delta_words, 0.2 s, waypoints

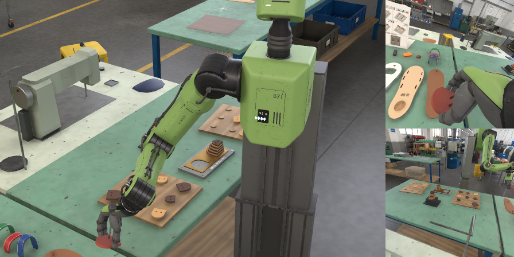R -260 1121 1318, -19 96 -21, -57 7 82, 55, tips 14 7 124, 24 76 125, 6 79 125, -10 43 56. Base. Camera 1283, 0 49 87, 100 1 0

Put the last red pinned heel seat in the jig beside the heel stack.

R right 0 tipaway 0 close 15t501516499i499492499m500492498r500499501 B499500470
